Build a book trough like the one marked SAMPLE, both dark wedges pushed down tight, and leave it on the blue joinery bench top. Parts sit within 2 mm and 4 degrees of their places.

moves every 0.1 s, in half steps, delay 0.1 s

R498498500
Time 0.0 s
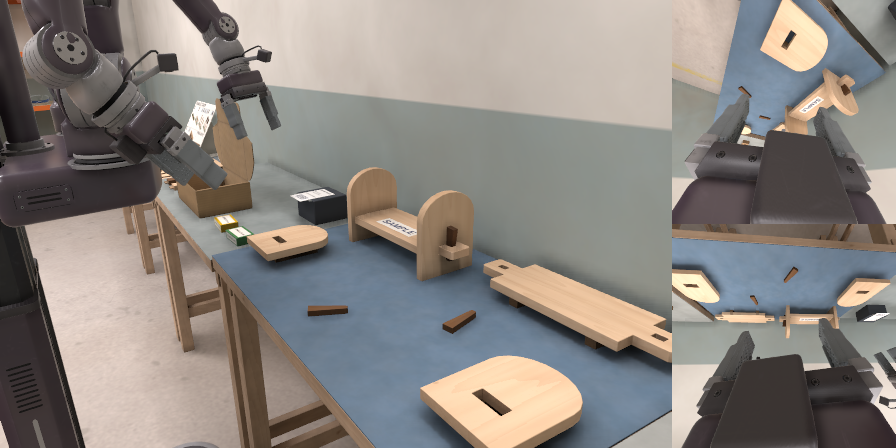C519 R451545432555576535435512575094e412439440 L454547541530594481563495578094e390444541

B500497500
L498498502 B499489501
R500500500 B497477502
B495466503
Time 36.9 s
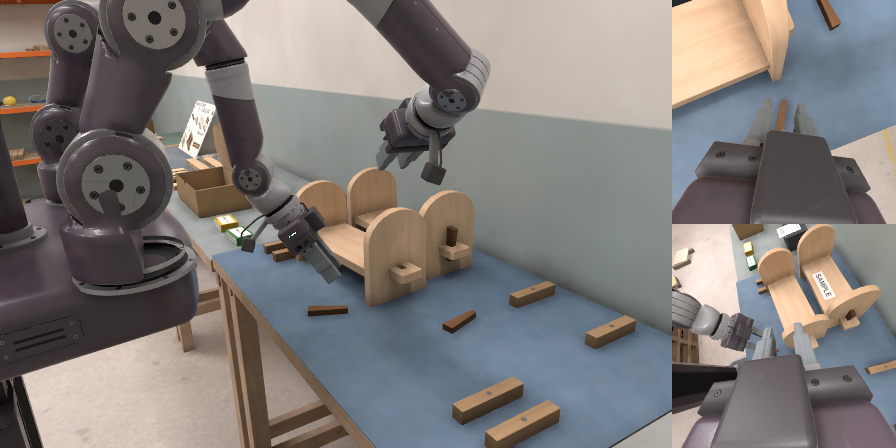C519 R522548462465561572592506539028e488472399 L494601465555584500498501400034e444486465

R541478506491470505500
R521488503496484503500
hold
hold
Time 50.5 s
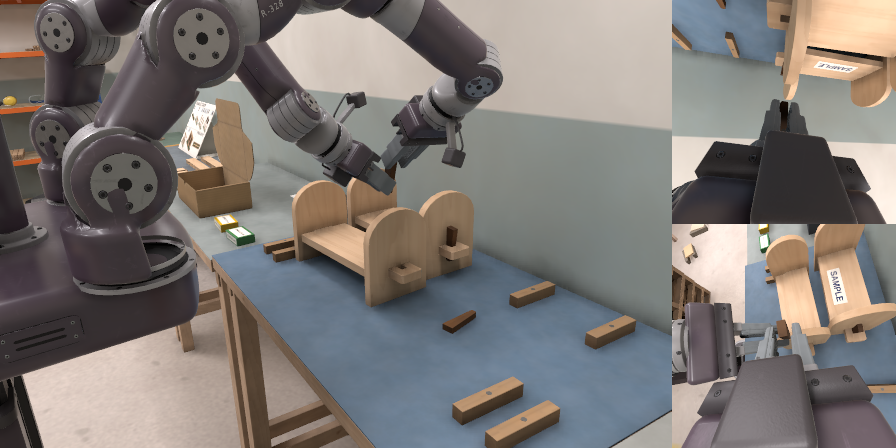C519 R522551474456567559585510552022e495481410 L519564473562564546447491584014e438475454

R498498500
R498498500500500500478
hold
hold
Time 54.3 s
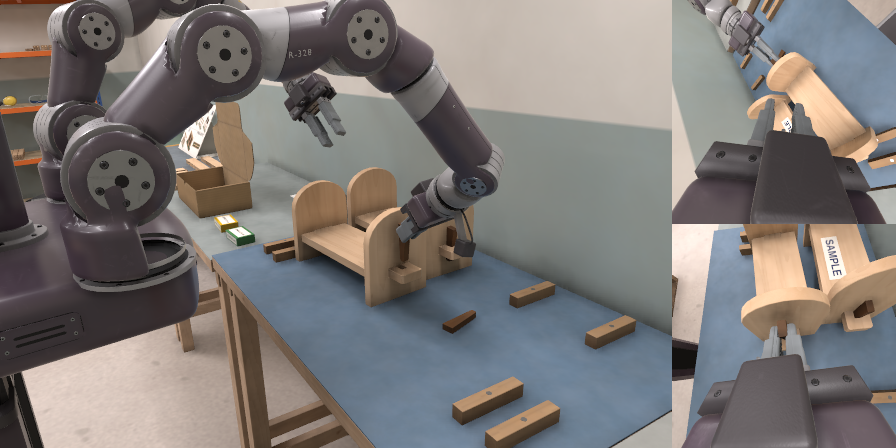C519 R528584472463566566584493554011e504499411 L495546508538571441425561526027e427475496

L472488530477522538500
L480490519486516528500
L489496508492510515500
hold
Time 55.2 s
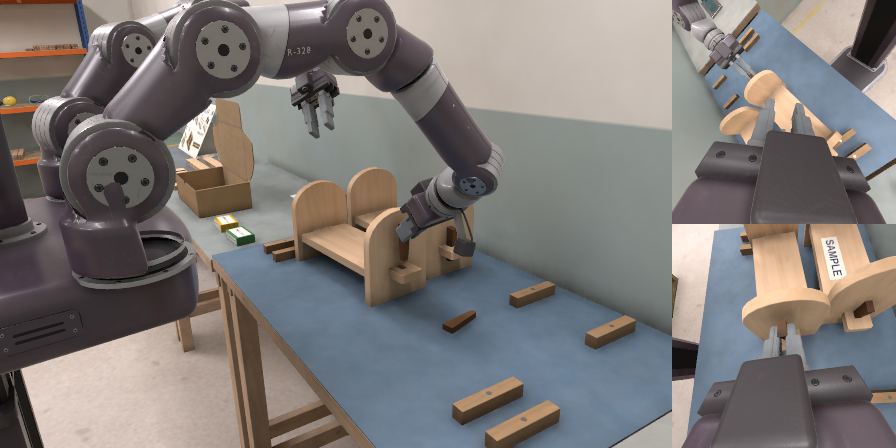C519 R528584472463566566584493554011e504499411 L490544515511568427416545529027e437488510

L501498494
hold
hold
hold
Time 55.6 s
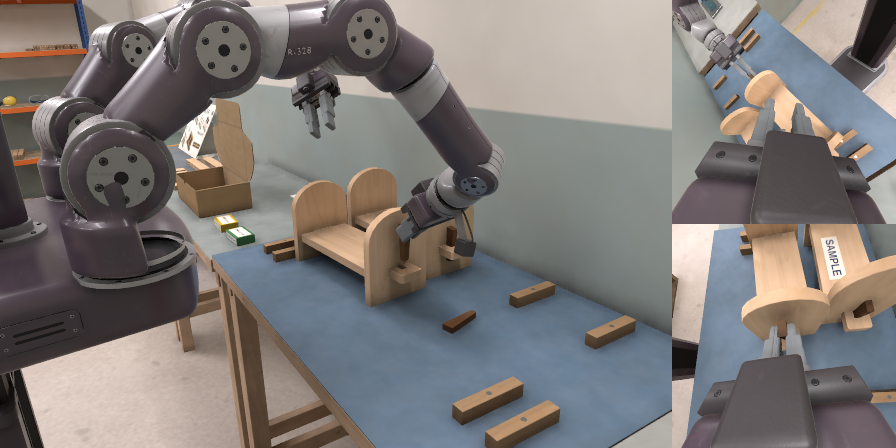C519 R528584472463566566584493554011e504499411 L490544514511568427416545529027e437488509

R494506503503500494500
R491512507506500487500
R487516510506500485500
R489514510506498485500
R493514505
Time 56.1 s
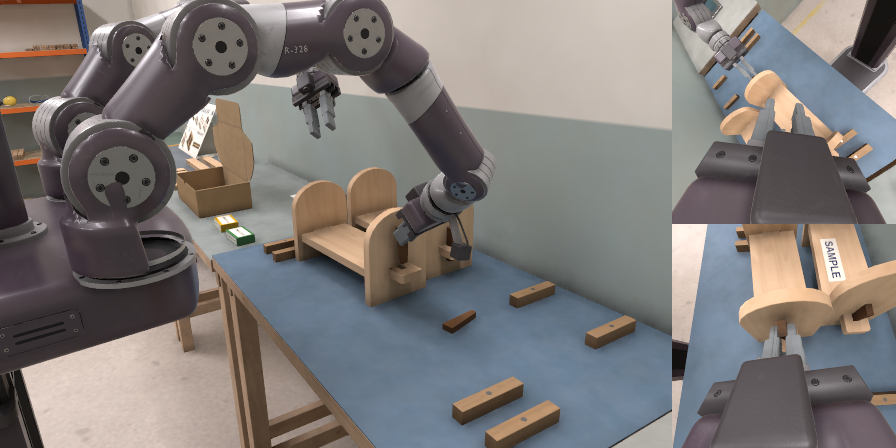C519 R527586473468566568583486553011e503499412 L490544514511568427416545529027e437488509

R496510501501500496500
R495506497
R495502495
R493500495
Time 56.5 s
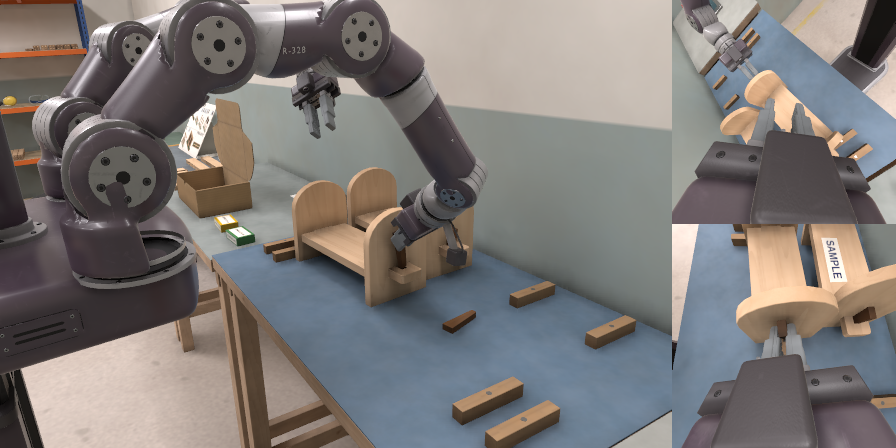C519 R526589474470566569582481554011e502500412 L491544515511568427416545529027e437488509

R495500497498500502500
R500500500493500509500
R505502503490500516500
R507504505489500520500
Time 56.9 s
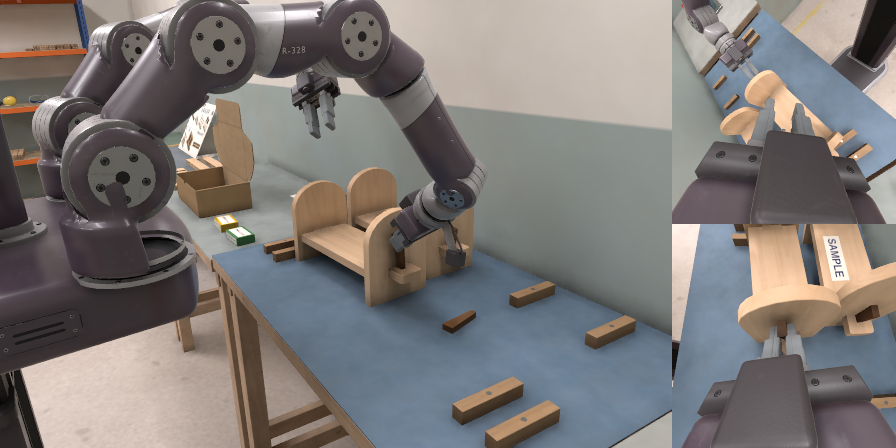C519 R525589474469567568583484554011e503500412 L490544514511568427416545529027e437488509

R509506505488500518500
R506510503491500511500
R502512500
R500510498
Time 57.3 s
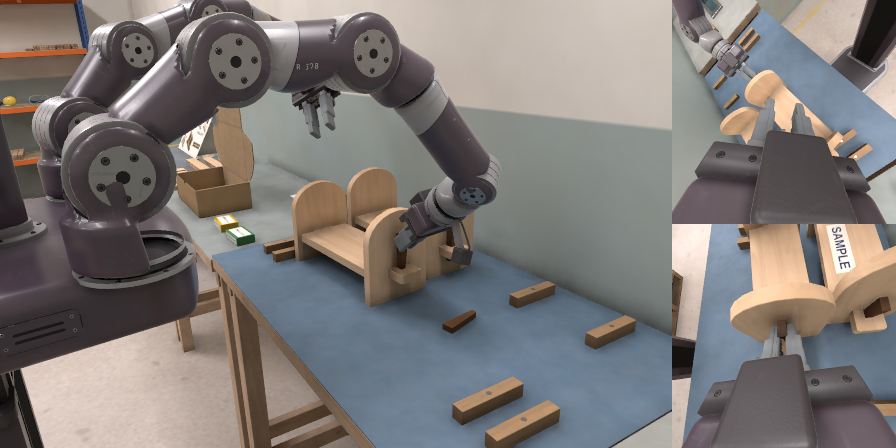C519 R527591475460567563584499555011e506506414 L490544515511568427416545529027e437488509

R500506498
hold
hold
R500516500
R500526500
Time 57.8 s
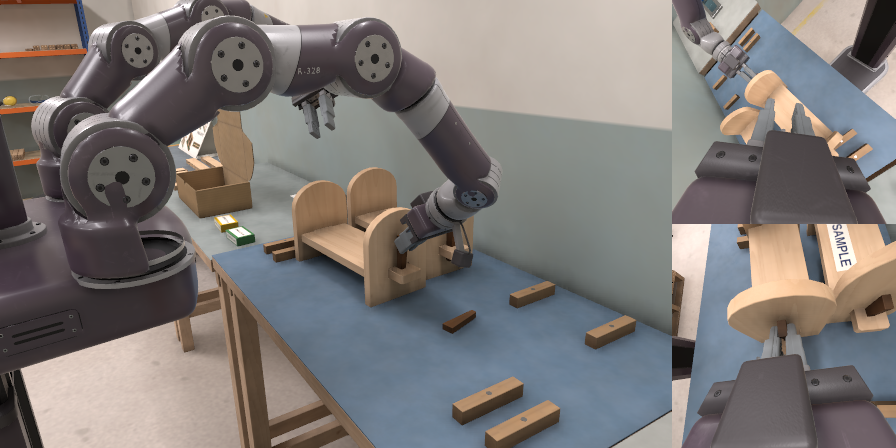C519 R527591475460567563584499555011e506506414 L490544515511568427416545529027e437488509

R500522498
R500512498500500498510
R500506498500500498507
hold
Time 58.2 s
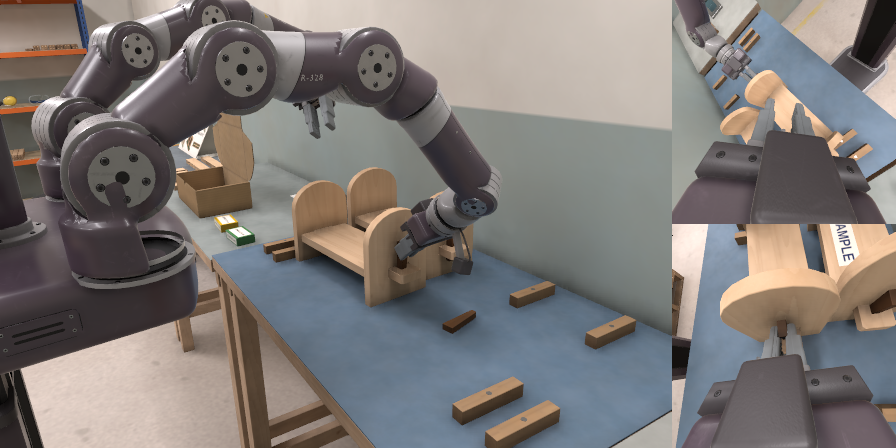C519 R527595475460567562584499555021e507509415 L490544515511568427416545529027e437488509

hold
R498496498
hold
hold
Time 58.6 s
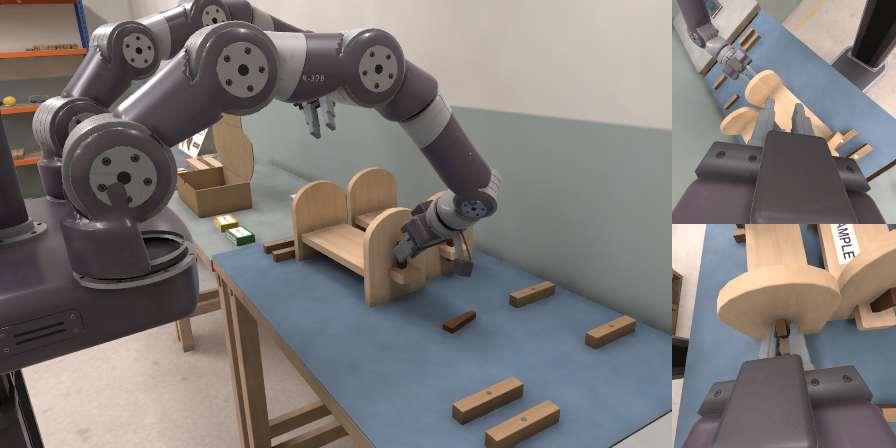C519 R527595475460567562584498555018e507509415 L490544514511568427416545529027e437488509

hold
R498486500511502507500
R498472502522502515500
R496462503529502520500
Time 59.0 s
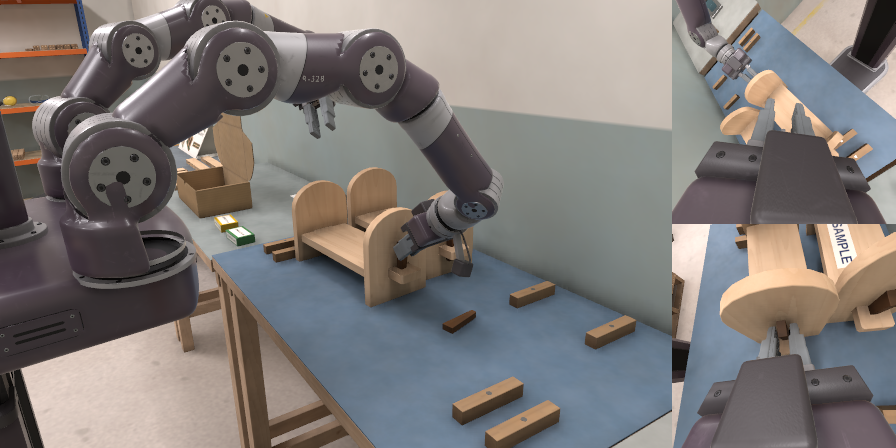C519 R527593475459563566584498554018e507509414 L490544515511568427416545529027e437488509

R498458500531502520500
R496464501529502518500
R498472500524500515500
R498484500513500508500
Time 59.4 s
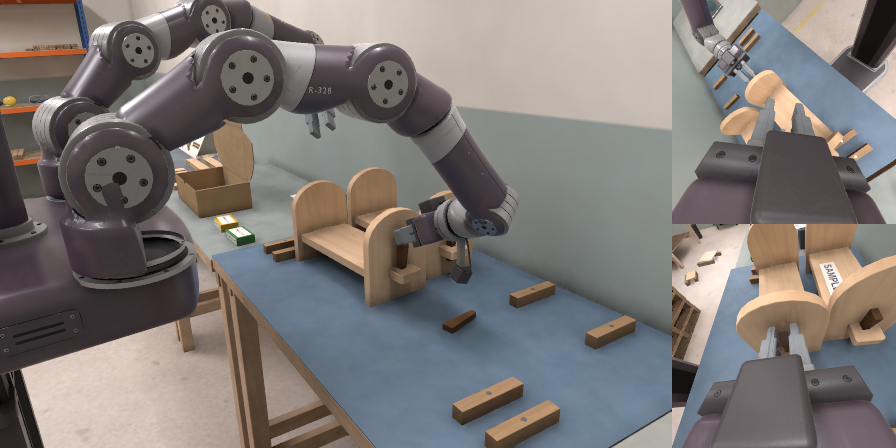C519 R527586476452543577585499553018e510513411 L490544514511568427416545529027e437488509

R498492498505500503482
R498496498
hold
hold
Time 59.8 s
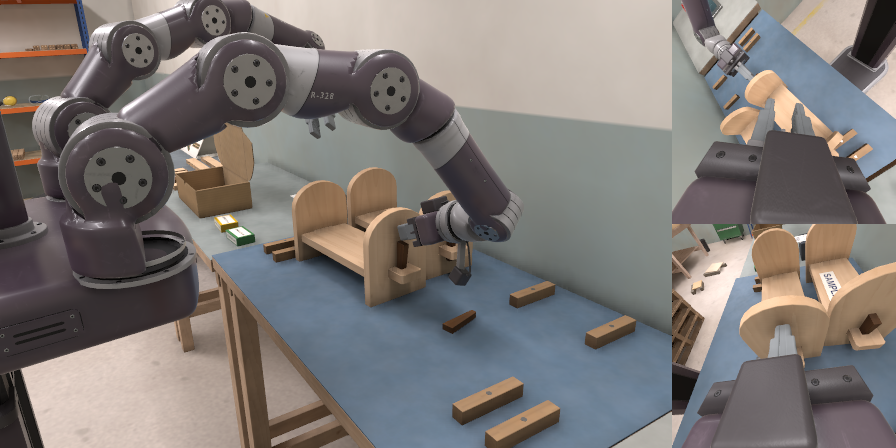C519 R527585476451538578585499553000e511515410 L490544514511568427416545529027e437488509

R498500500
R498506500
R496512501
R496516501
R496516503
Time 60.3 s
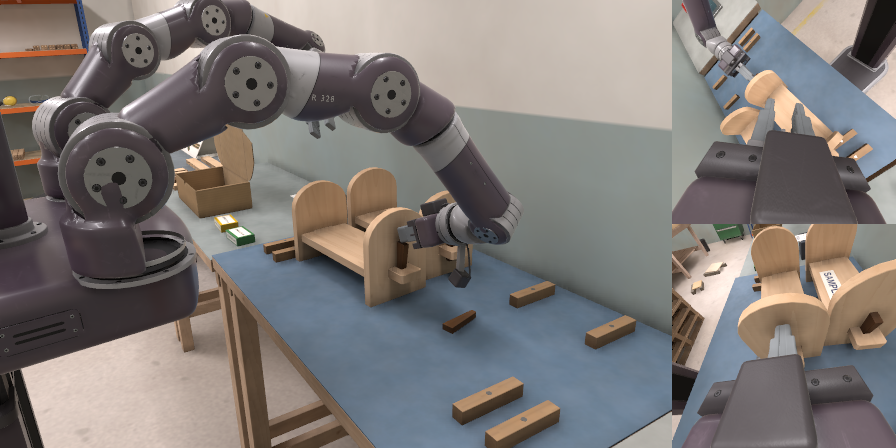C519 R527587476451538578585499553000e511517411 L490544514511568427416545529027e437488509

R496520501
R496520501
R496516503
R496514503
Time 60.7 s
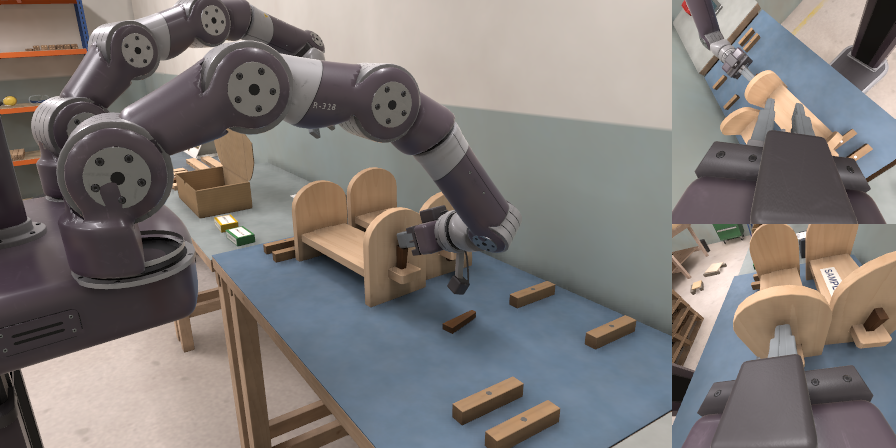C519 R527590477451538579585499553000e511519411 L490544514511568427416545529027e437488509

hold
hold
hold
R501494490
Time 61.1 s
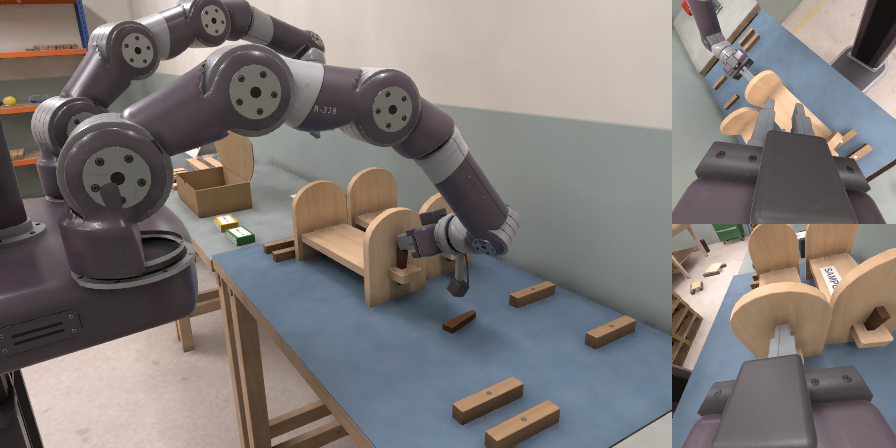C519 R527590477451538579585499553000e511520411 L490544514511568427416545529027e437488509

R507478481
R518452469
R522436458498502500523
R528448454492518501500
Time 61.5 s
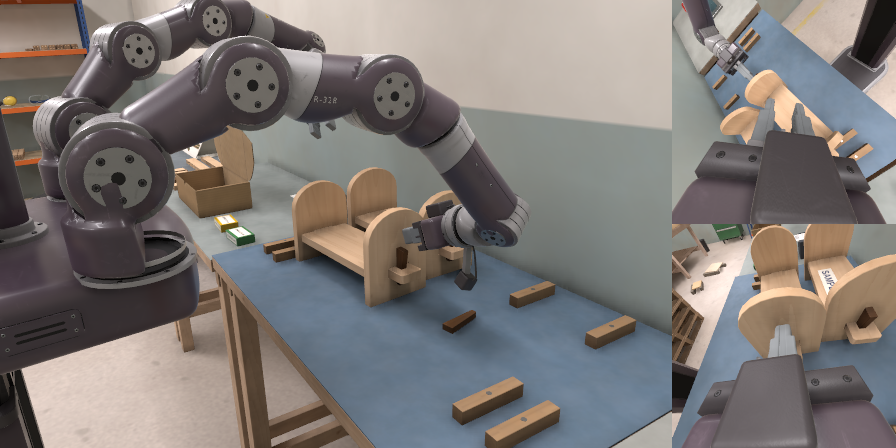C519 R530584473451538579585499553000e512516409 L491544515511568427416545529027e437488509

R535472459484536502534
R536504469476552503500
R533528477471560506500
R531540479469564506500
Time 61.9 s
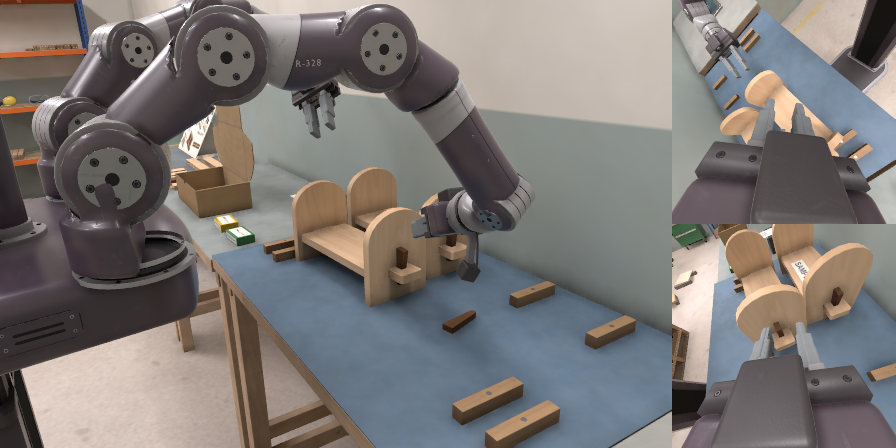C519 R537581465474548584596506526034e509503402 L490544514511568427416545529027e437488509

R531542477468564504500
R531544473468564504500
R530544472468566504500
R530542472468566504500
